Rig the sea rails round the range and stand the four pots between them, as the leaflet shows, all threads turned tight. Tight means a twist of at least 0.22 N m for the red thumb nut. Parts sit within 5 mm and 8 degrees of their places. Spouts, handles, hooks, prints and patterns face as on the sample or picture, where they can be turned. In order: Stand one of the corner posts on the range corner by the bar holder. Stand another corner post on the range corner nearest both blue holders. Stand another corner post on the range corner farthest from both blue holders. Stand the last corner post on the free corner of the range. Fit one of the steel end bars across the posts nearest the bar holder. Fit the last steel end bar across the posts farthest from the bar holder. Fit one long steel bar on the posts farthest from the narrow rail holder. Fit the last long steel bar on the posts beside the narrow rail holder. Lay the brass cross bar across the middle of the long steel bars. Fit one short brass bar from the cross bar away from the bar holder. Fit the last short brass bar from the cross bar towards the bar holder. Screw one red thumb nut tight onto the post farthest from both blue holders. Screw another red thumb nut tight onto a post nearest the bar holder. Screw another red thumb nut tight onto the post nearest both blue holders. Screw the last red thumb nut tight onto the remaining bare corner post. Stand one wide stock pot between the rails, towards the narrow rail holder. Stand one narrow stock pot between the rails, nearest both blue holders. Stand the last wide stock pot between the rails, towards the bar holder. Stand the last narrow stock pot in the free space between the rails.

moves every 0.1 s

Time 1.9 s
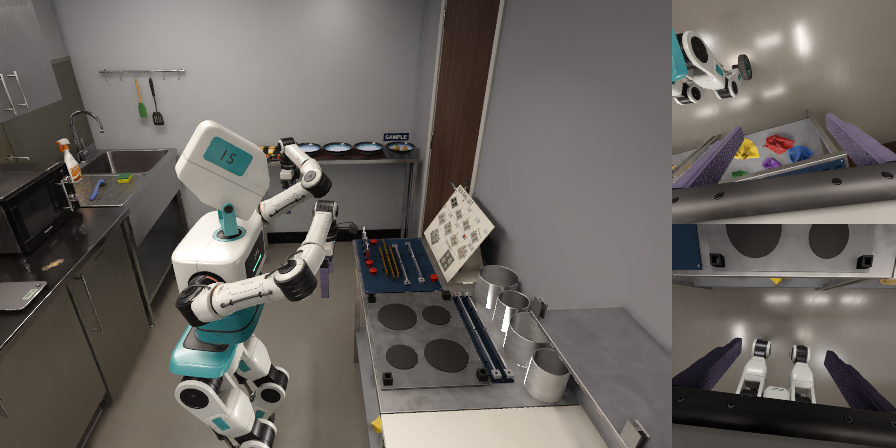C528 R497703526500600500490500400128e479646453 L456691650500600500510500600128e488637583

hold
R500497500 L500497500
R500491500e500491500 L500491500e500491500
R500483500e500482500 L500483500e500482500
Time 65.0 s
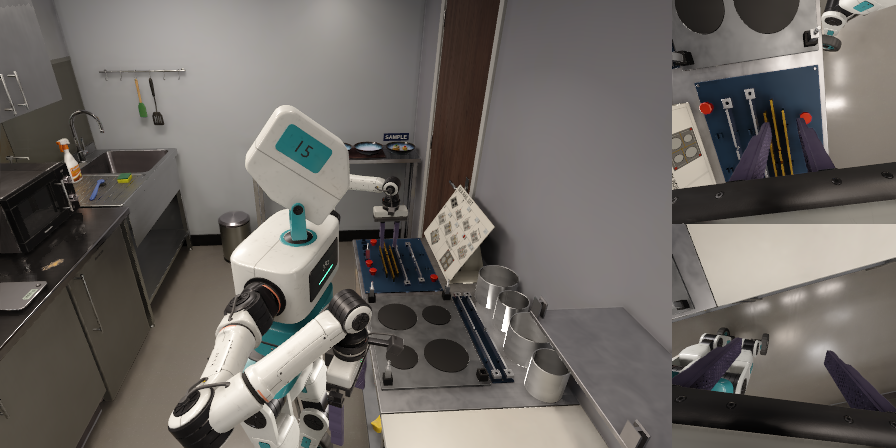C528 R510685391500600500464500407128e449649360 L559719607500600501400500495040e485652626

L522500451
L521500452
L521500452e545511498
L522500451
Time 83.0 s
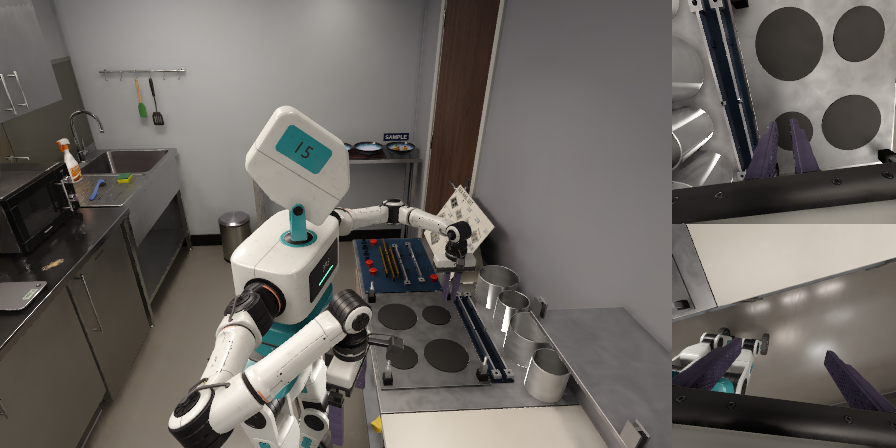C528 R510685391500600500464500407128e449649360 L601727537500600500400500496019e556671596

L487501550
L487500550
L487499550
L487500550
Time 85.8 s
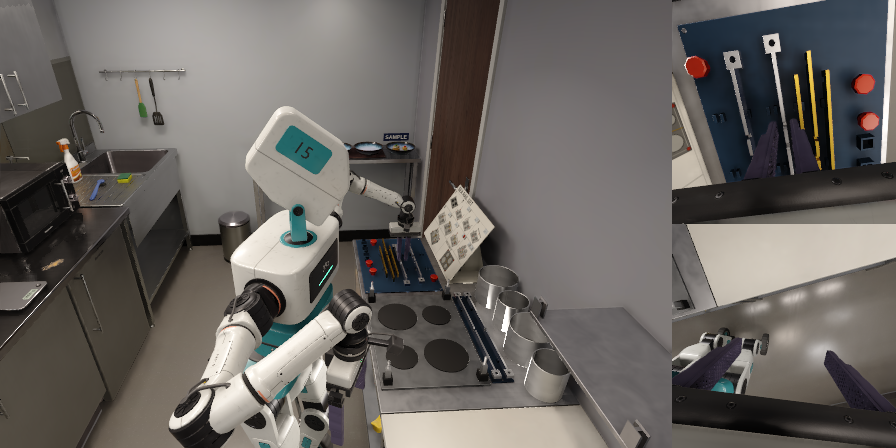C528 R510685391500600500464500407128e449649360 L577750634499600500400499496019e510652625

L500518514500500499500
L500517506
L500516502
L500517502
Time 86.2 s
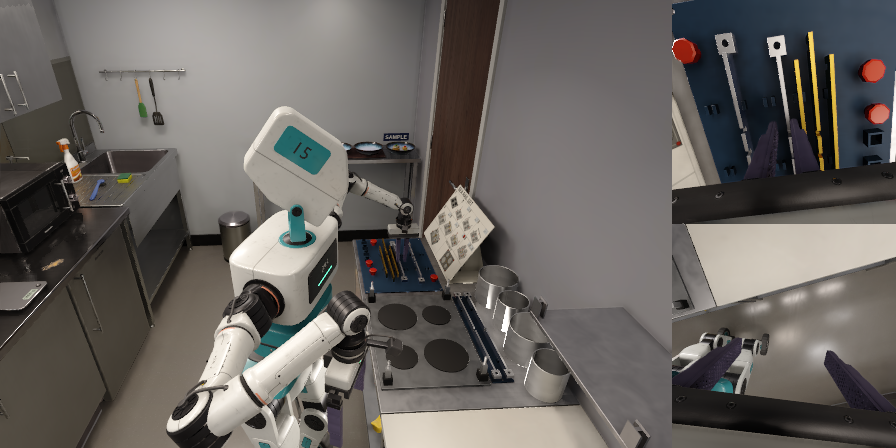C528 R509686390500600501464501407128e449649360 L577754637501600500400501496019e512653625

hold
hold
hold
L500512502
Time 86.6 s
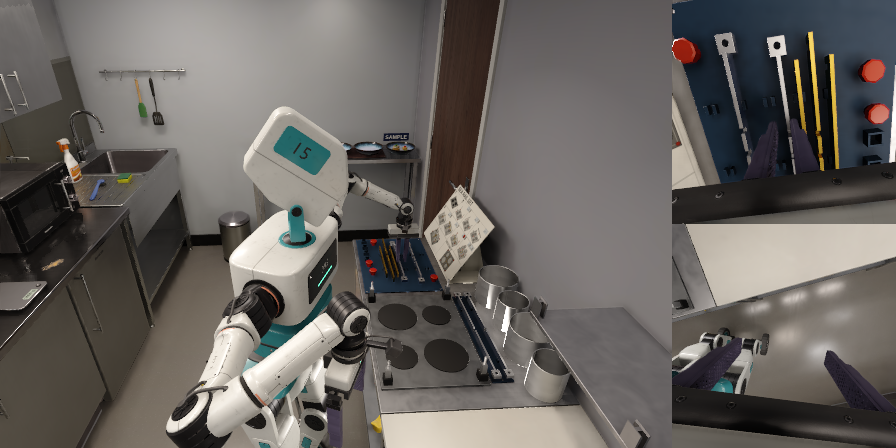C528 R509686390500600501464501407128e449649360 L577754637500600500400500496019e512653625

L500506502
L500497501
L499487500e490497502
L498479493e487495502
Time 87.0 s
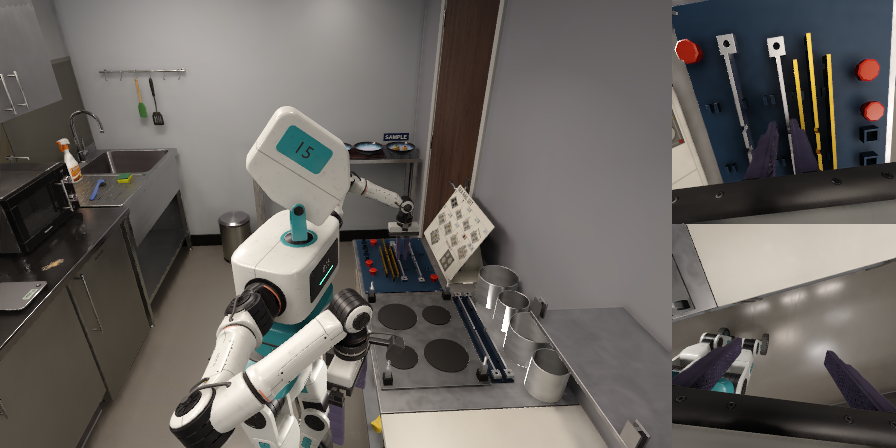C528 R510685391500600500464500407128e449649360 L577752637500600500400500496019e510653625

L497479487500500499495e487495502
L497487487e491495501
L498495489
L499499494
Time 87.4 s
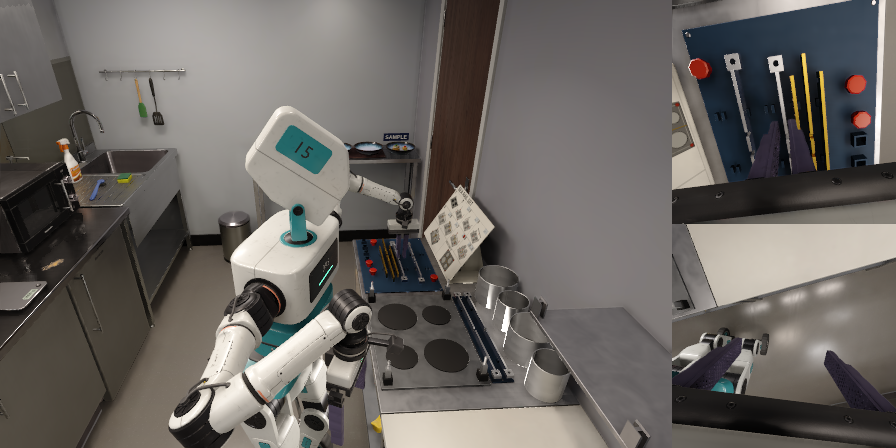C528 R510685391500600500464500407128e449649360 L576746632501600500400501496014e506651626

L500500498
hold
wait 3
L500503507
L500507516500500501500
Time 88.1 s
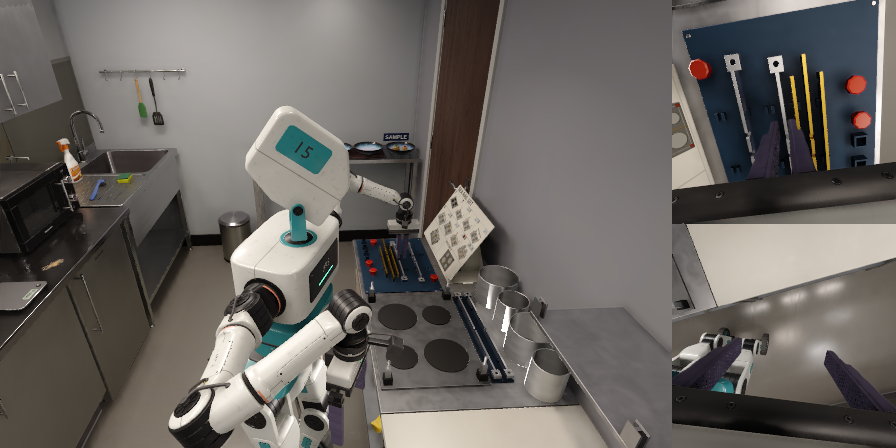C528 R510685391500600500464500407128e449649360 L576746633500600500400500496014e506651626

L499511525
L498515530
L499517523501500500500
L500518513
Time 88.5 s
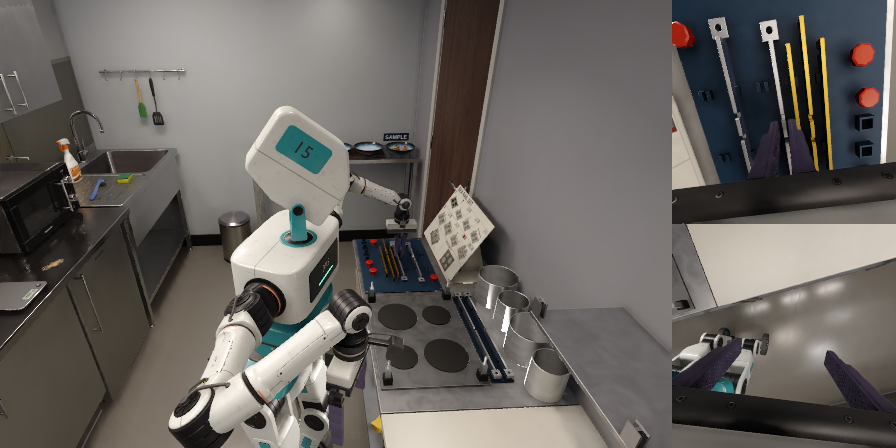C528 R510685391500600500464500407128e449649360 L575752644499600500400499496014e510653625

L500517506
L500515502
L500509500
hold
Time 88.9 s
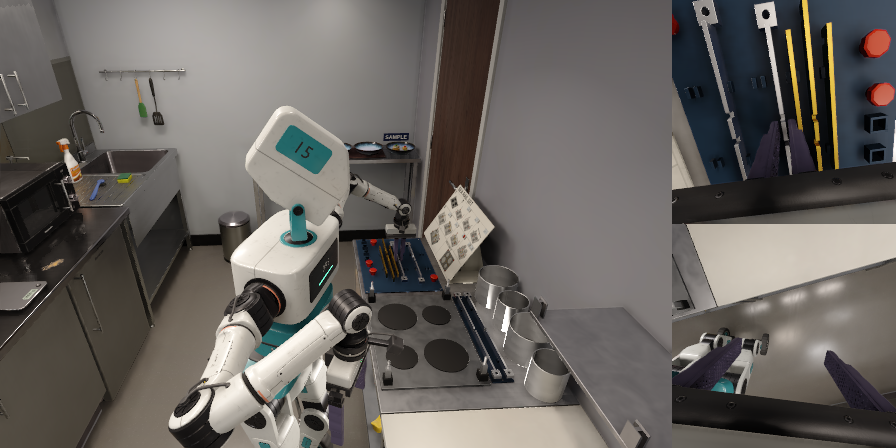C528 R510685391500600500464500407128e449649360 L575758645499600500400499496014e513655625

hold
hold
L500500500500500500486
hold
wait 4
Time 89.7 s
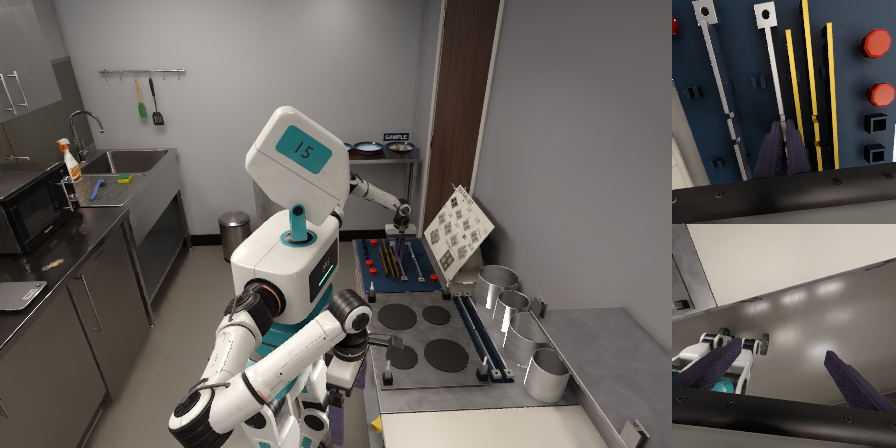C528 R510685391500600500464500407128e449649360 L575759645499600501400499496006e513655625

hold
hold
L500498500
L500492500
L500483500500499500500
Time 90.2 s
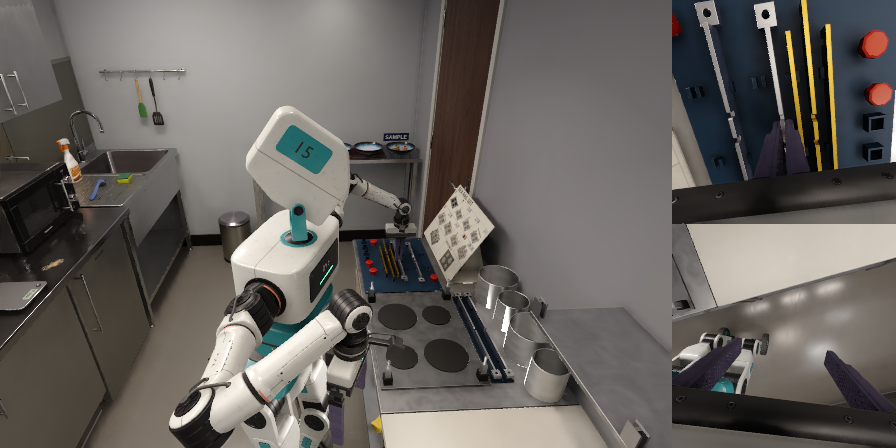C528 R510685391500600500464500407128e449649360 L575756645499600501400499496006e513654625

L500474500500495500500
L500468500500490500500
L500462500500486500500e487495502
L500458499500483500500
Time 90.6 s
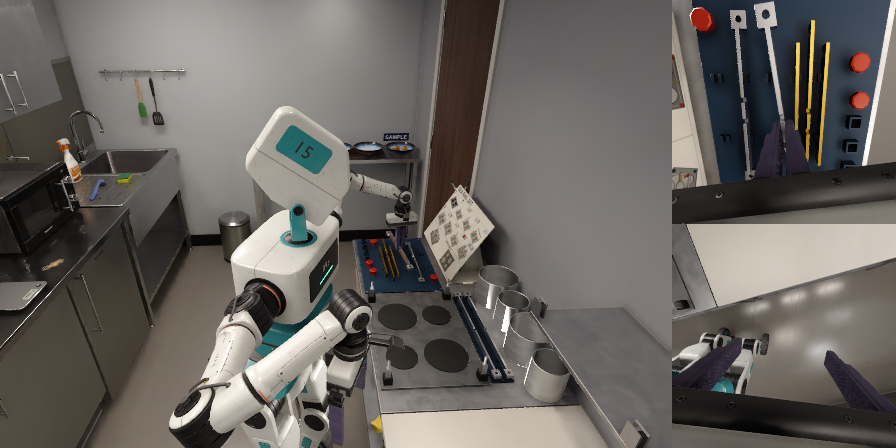C528 R510685391500600500464500407128e449649360 L575742645499600501402499479006e508651625

L500458497500482499500
L500462494500481500500
L500472485500481500500
L500483474500482500500
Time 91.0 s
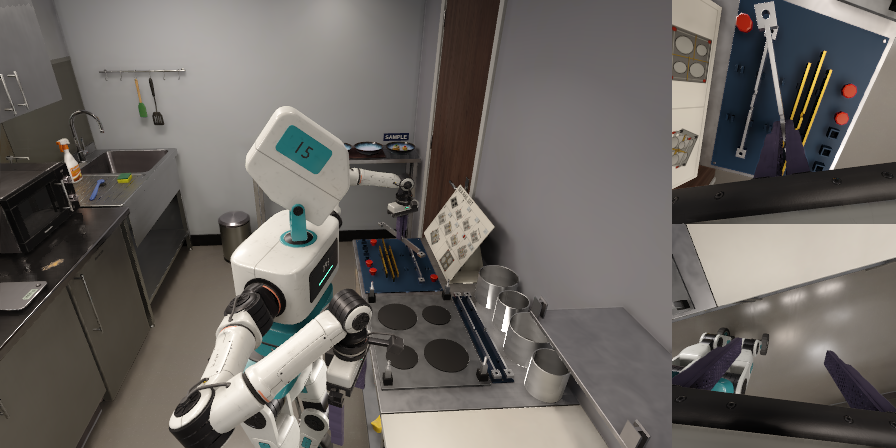C528 R510685391500600500464500407128e449649360 L575728642499600501411500454006e503648626

L500492464499482500500
L500497458499482500500e498499500
L500499456500482500500e500500500
L501499457500482500500e502501500
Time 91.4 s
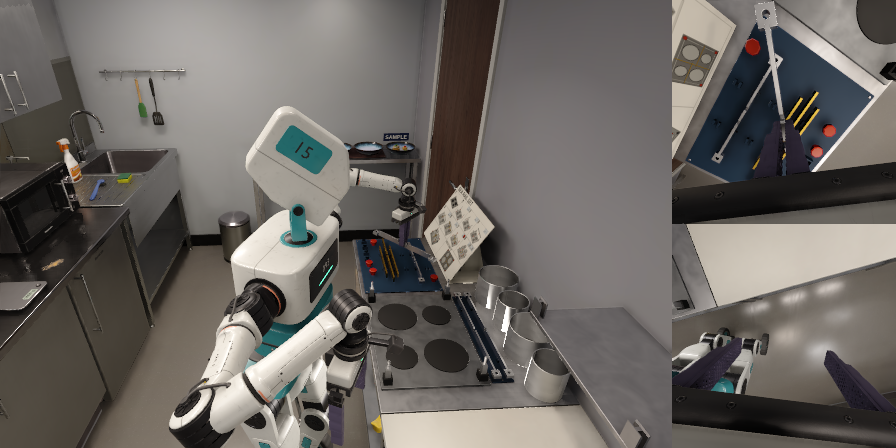C528 R510685391500600500464500407128e449649360 L576726622499600502430500428006e502647625

L500499457499481500500e504502500
L500500456499481500500
L501499456499482500500
L500499457499482500500
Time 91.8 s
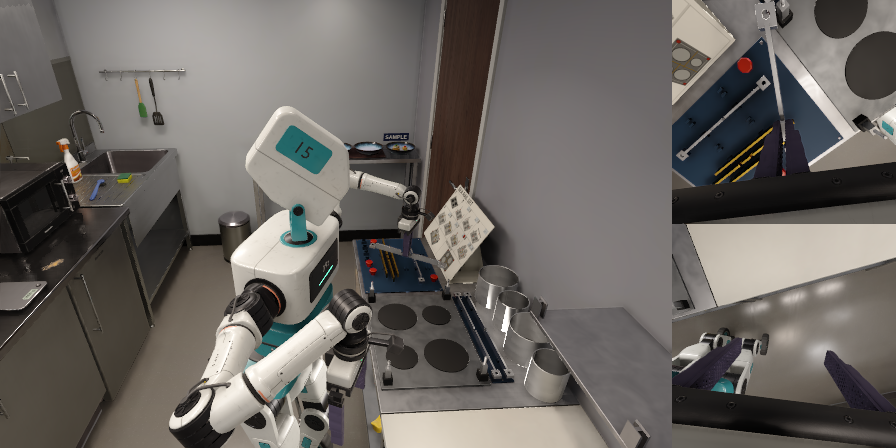C528 R510685391500600500464500407128e449649360 L576726602499600501453500412006e505648625

L500499457500481500500
L500499457500481500500
L500500457500482500500
L500501458499482500500
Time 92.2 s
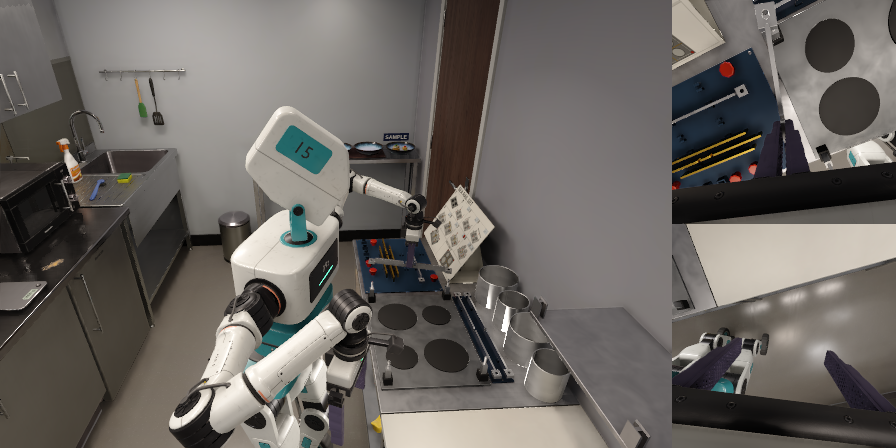C528 R510685391500600500464500407128e449649360 L576726586499600501477501403006e513651624

L500507466499482500500
L500512476500484500500
L500513487500489500500
L500511495499493500500
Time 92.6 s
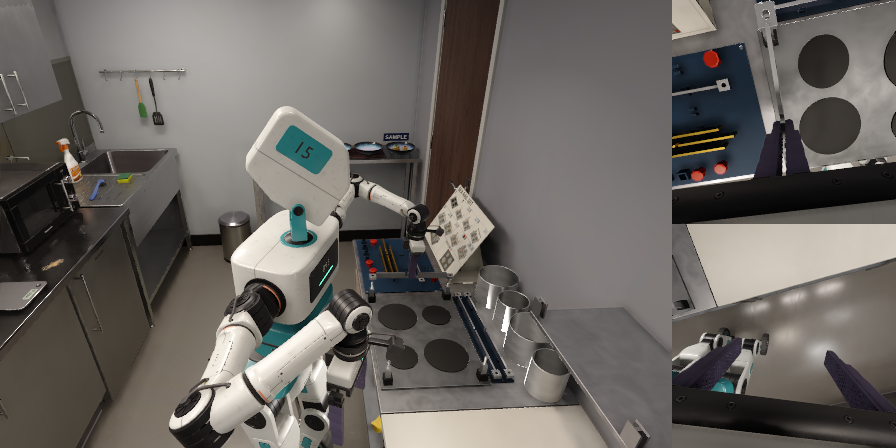C528 R510685391500600500464500407128e449649360 L576732574499600500502500400006e521656623

hold
L500500501500499500500
hold
L500499500
hold
L500501500500500499500
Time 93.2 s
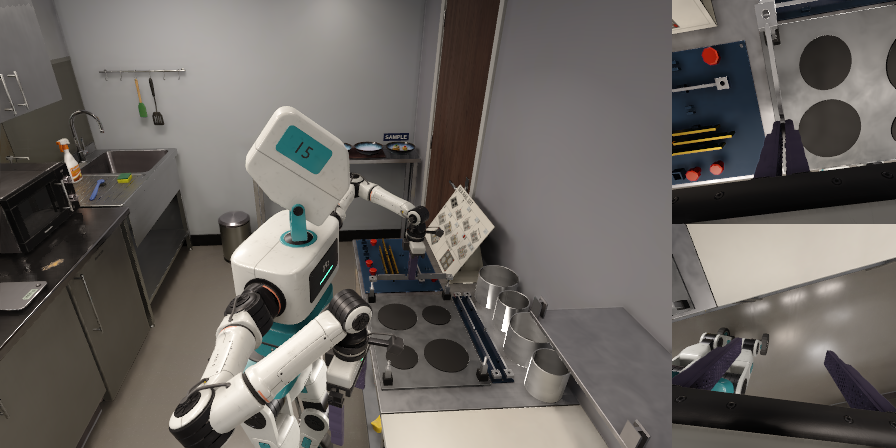C528 R510685391500600500464500407128e449649360 L576733574498600500504500400006e521656623

L500504500
L499505500500499499500
L500505500
L500504500
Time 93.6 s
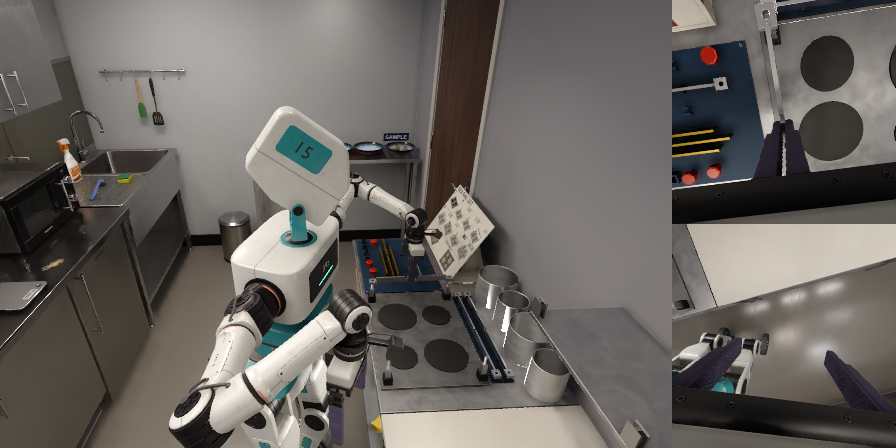C528 R510685391500600500464500407128e449649360 L576735574500600500505500400006e520655623

L500504500
hold
L500500500
hold
hold
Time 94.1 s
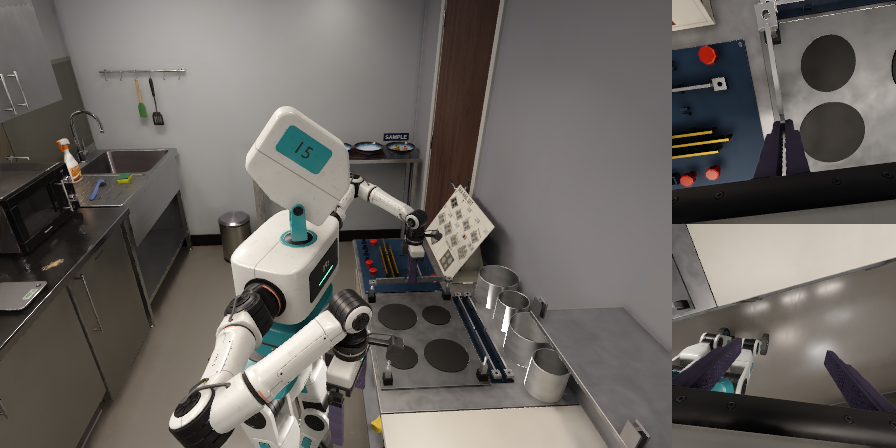C528 R510685391500600500464500407128e449649360 L576737574500600500505500400006e520656623

L500505500
L500512500
L499514500
L500512500500500500522
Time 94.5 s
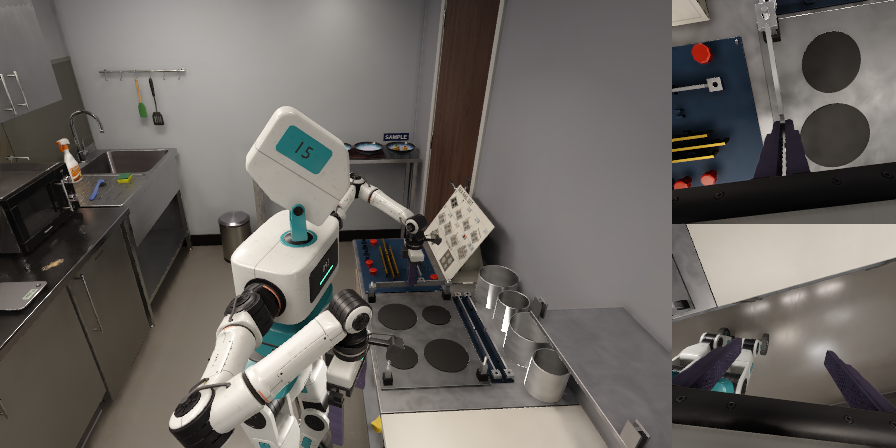C528 R510685391500600500464500407128e449649360 L576742574500600500505500400006e521656622

L500507500
hold
hold
hold
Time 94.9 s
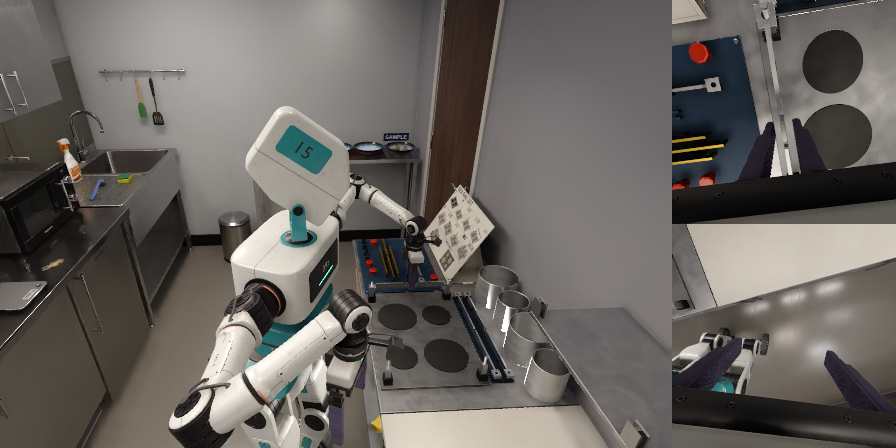C528 R510685391500600500464500407128e449649360 L576743574500600500505500400027e522657622

hold
L499498500
L500492500
L500486500500501500500
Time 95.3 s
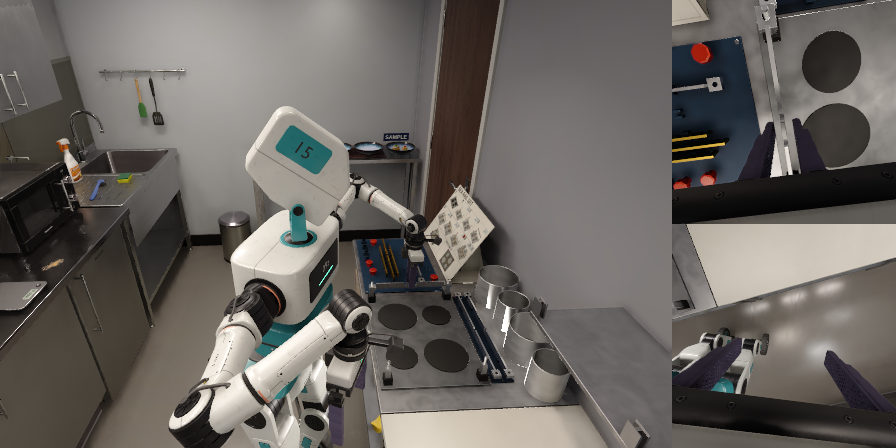C528 R510685391500600500464500407128e449649360 L576741574500600500504500400028e521656622

L500482500500505500500
L500480501500509500500
L501480502500513500500
L502480504500516500500
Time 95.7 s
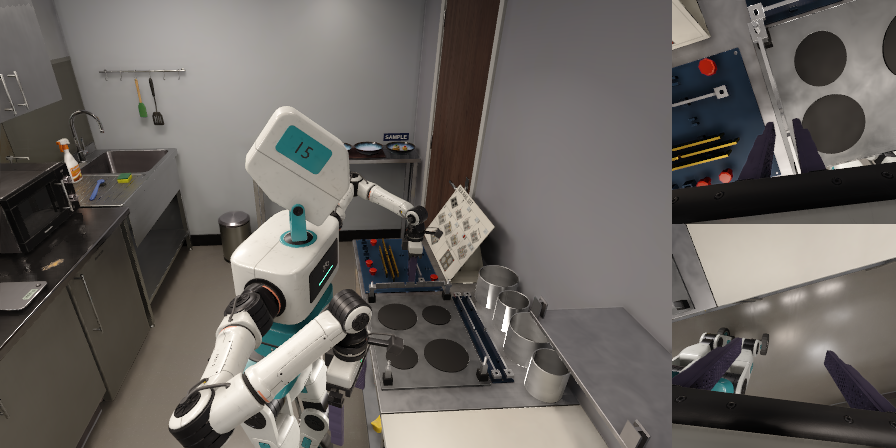C528 R510685391500600500464500407128e449649360 L577732575500600500488500401028e520655623

L503484509500517501500
L505488514501518500500
L506493519500518500500
L507497523500517500500e493499502
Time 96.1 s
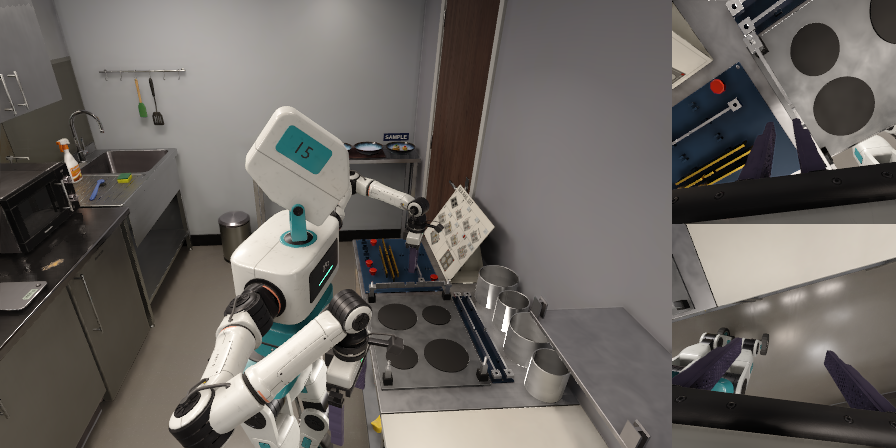C528 R510685391500600500464500407128e449649360 L579727582500600500462500408028e517653624

L508500524500517500500
L508500525500518500500
L508500525501518500500
L508500525501518500500
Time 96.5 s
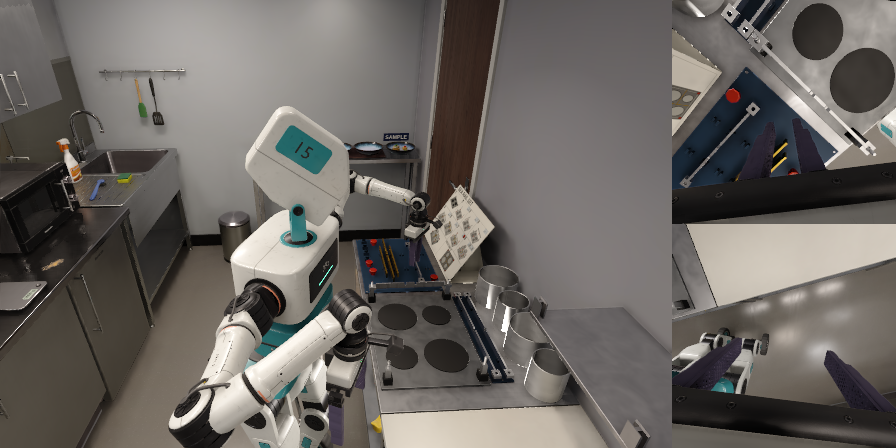C528 R510685391500600500464500407128e449649360 L582727592500600500441500419028e515652624

L508500525500518500500
L508500525500518500500
L509500525501518500500
L509500525501518500500
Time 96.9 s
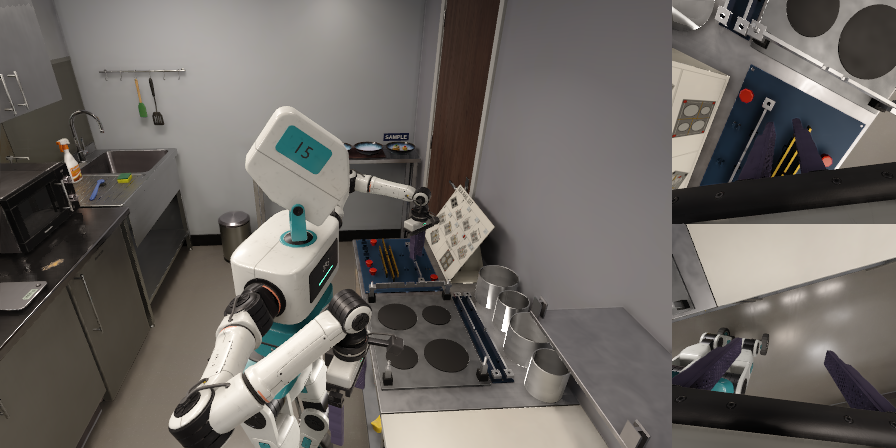C528 R510685391500600500464500407128e449649360 L586727604500600500419500441028e514652624

L508500524500518500500
L508500525500518500500
L508500525500518499500
L509500525501518499500
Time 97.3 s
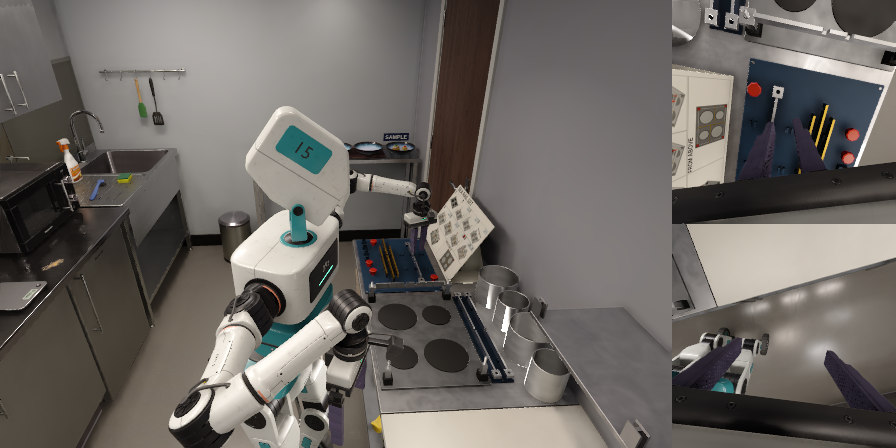C528 R510685391500600500464500407128e449649360 L589727616500600500406500466028e515652624

L509500525501518500500
L508501523500518500500
L506504520500517500500
L505508516501514500500
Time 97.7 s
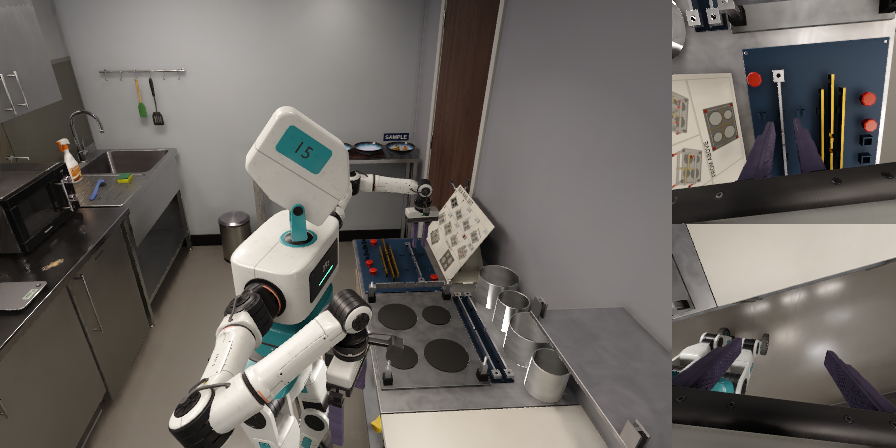C528 R510685391500600500464500407128e449649360 L593728625500600500400500492028e517654623

L504517512501509500500
L503525509
L502529505
L501530501
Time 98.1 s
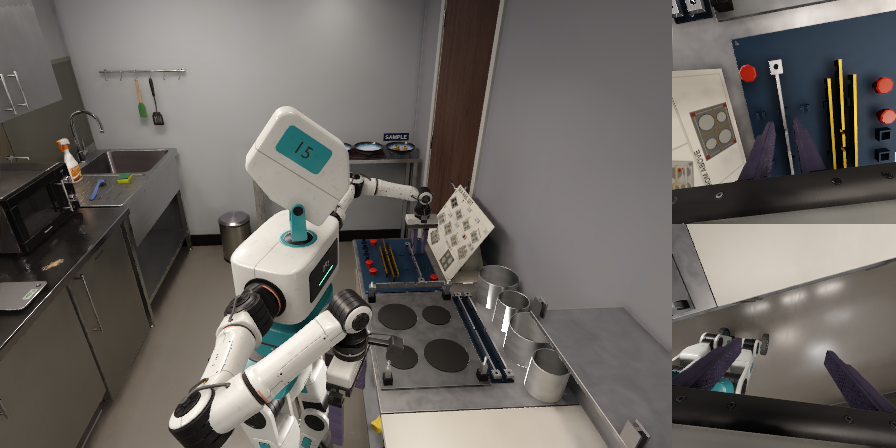C528 R510685391500600500464500407128e449649360 L594740628500600500400500497028e520656623

L500525499
L500517500
L500509500
hold
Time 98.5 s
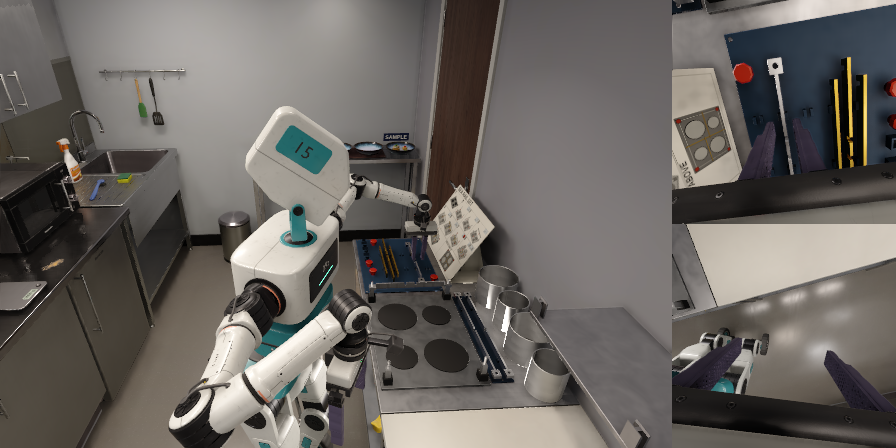C528 R510685391500600500464500407128e449649360 L594746628500600501400500497028e522657622

hold
hold
L500503508
L500506517
L500510526
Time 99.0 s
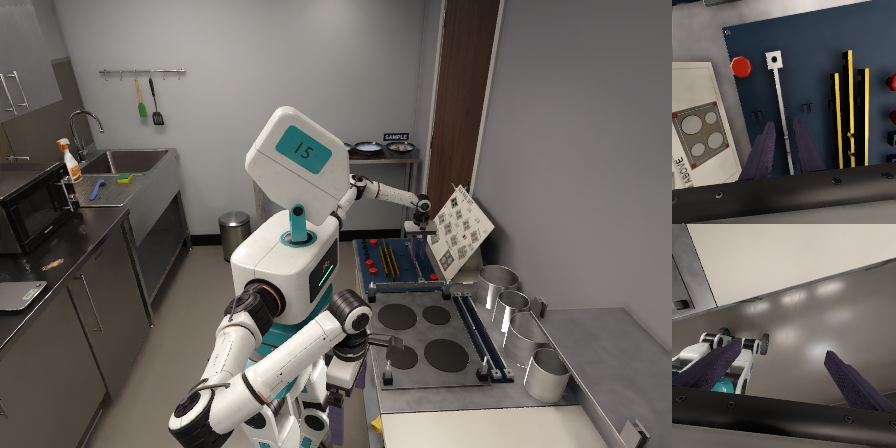C528 R510685391500600500464500407128e449649360 L594747632500600501400500497028e523658622

L500513531
L500516524
L500518513
L500517506
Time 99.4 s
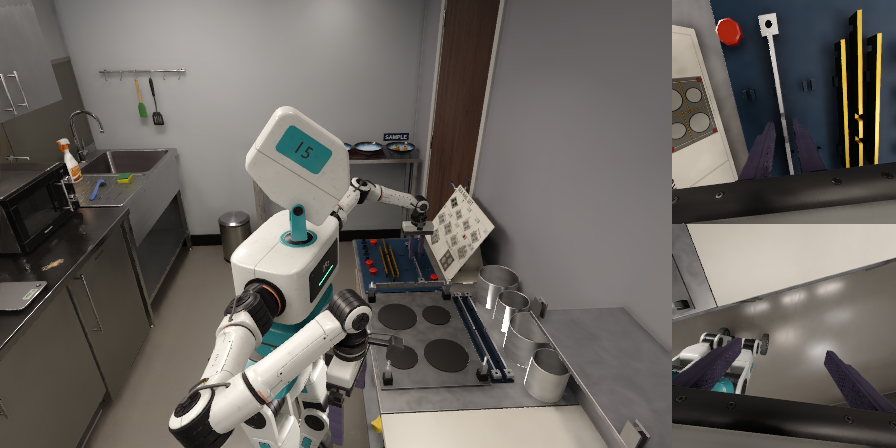C528 R510685391500600500464500407128e449649360 L594754642500600500400500497028e526662621

L501514502
L500508500
L500503500
hold
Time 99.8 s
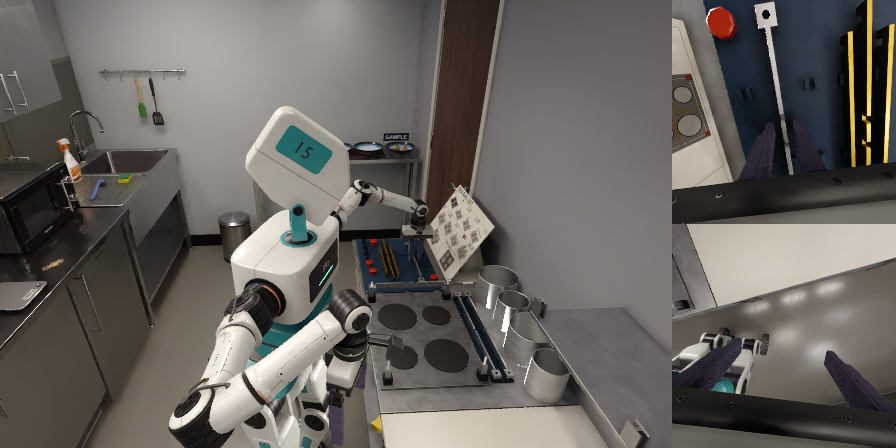C528 R510685391500600500464500407128e449649360 L594758642500600500400500497028e527663620

hold
L500500500500500500472
hold
hold
hold
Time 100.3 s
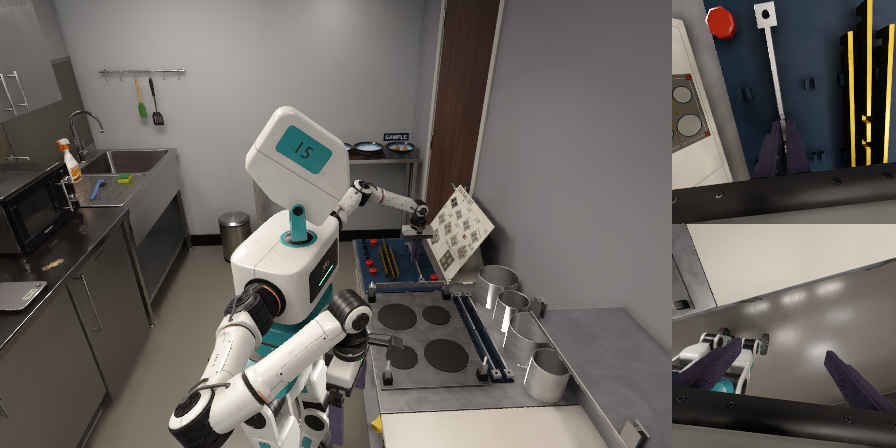C528 R510685391500600500464500407128e449649360 L594758642500600500400500497005e527663620

hold
hold
L500498500
L500492500
L501483500
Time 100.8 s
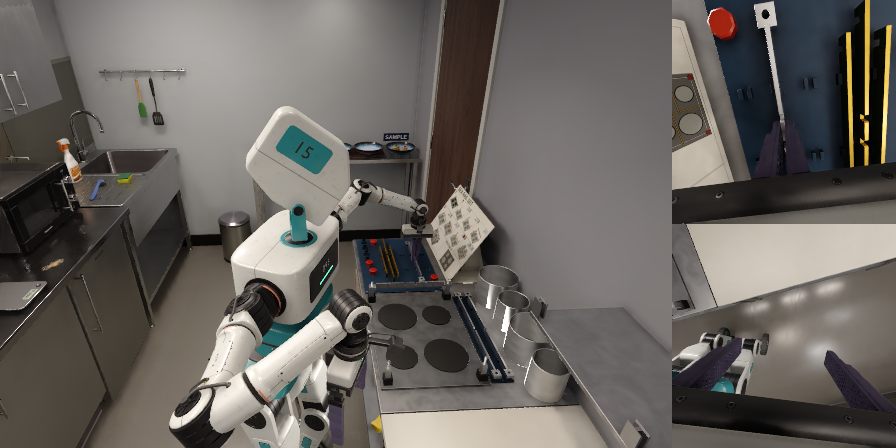C528 R510685391500600500464500407128e449649360 L594756643500600501400500497005e527663620

L501472499500497499500
L500463499500494500500
L499458500500492500500
L500457500500490500500
